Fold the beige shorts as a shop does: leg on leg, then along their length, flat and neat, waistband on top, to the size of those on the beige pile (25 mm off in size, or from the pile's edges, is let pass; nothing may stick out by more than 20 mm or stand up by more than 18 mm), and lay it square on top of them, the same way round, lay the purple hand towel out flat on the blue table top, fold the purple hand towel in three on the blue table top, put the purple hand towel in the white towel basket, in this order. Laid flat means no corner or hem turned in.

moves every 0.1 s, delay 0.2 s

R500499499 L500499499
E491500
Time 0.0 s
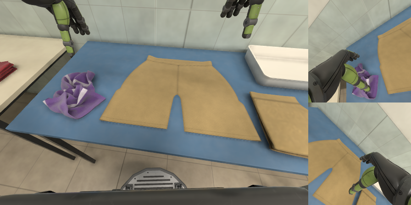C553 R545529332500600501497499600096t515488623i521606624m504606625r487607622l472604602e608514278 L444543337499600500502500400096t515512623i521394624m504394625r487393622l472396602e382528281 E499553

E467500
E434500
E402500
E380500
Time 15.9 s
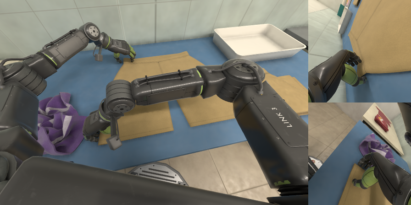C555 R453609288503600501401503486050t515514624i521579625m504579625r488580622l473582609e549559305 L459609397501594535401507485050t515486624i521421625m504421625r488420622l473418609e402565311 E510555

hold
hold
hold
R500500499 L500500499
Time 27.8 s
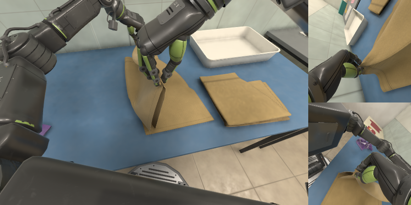C555 R499548299497600499402497481000t515536624i521550626m504551627r487547621l473549610e590533293 L478580399493594534402500480000t519454623i522439625m504451626r488451622l473449609e416549319 E510555

hold
hold
hold
R501499499
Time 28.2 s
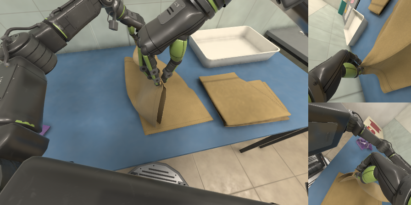C555 R499548299496600499402496481000t515536624i521550626m504551627r487547621l473549610e590533293 L477580399493594534402500480000t519454623i522439625m504451626r488451622l473449609e416549319 E510555

hold
hold
hold
hold
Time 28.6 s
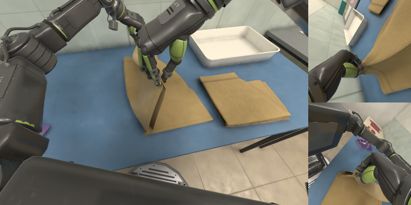C555 R499548299496600499402496481000t515536624i521550626m504551627r487547621l473549610e590533293 L477580399493594534402500480000t519454623i522439625m504451626r488451622l473449609e416549319 E510555

hold
hold
hold
hold
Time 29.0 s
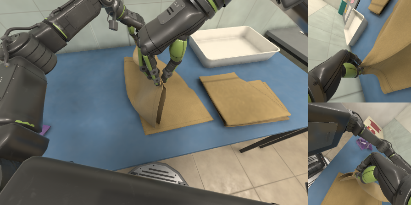C555 R499548299496600499402496481000t515536624i521550626m504551627r487547621l473549610e590533293 L477580399493594534402500480000t519454623i522439625m504451626r488451622l473449609e416549319 E510555

hold
hold
hold
hold
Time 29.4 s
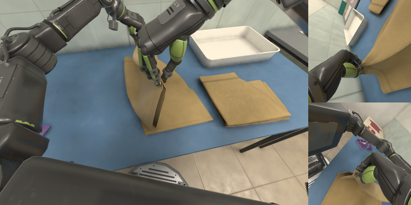C555 R499548299496600499402496481000t515536624i521550626m504551627r487547621l473549610e590533293 L477580399493594534402500480000t519454623i522439625m504451626r488451622l473449609e416549319 E510555

hold
hold
hold
hold
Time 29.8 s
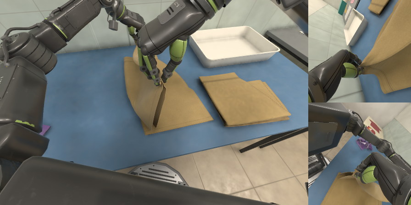C555 R499548299496600499402496481000t515536624i521550626m504551627r487547621l473549610e590533293 L477580399493594534402500480000t519454623i522439625m504451626r488451622l473449609e416549319 E510555

hold
hold
hold
hold
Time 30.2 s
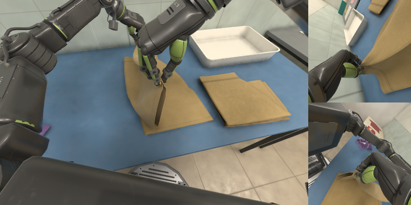C555 R499548299496600499402496481000t515536624i521550626m504551627r487547621l473549610e590533293 L477580399493594534402500480000t519454623i522439625m504451626r488451622l473449609e416549319 E510555

hold
hold
R497498498
R492498496
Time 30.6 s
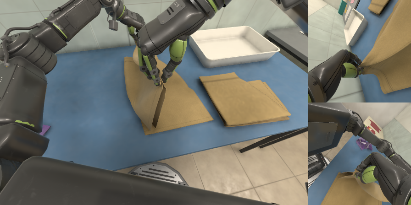C555 R499548299496600499402496481000t515536624i521550626m504551627r487547621l473549610e590533293 L477580399493594534402500480000t519454623i522439625m504451626r488451622l473449609e416549319 E510555

R486497494
R483496493
R481496493
R482497493
